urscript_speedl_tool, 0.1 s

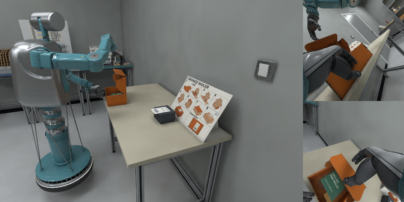R -279 271 1380, -17 98 11, 74 5 67, 62, tips 15 8 124, 21 85 125, 4 85 125. L -423 548 1364, 58 74 -33, -64 67 37, 24, tips 15 -27 125, 21 -66 125, 4 -66 125. Base. Camera 1366, 0 40 92, 100 -1 0

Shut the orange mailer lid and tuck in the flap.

speedl(in_tool([-0.038, 0.053, -0.009, 0.69, -0.07, 0.09]), a=5) # right
rq_move(92) # right
set_thumb([0.000, 0.000, 0.000]) # right
set_index([0.000, 0.000, 0.000]) # right
set_middle([0.000, 0.000, 0.000]) # right
speedl(in_tool([0.000, 0.000, 0.000, 0.00, 0.00, 0.00]), a=5) # left
rq_move(190) # left
set_thumb([0.000, 0.000, 0.000]) # left
set_index([0.000, 0.000, 0.000]) # left
set_middle([0.000, 0.000, 0.000]) # left
set_base([0.000, 0.000, 0.00])
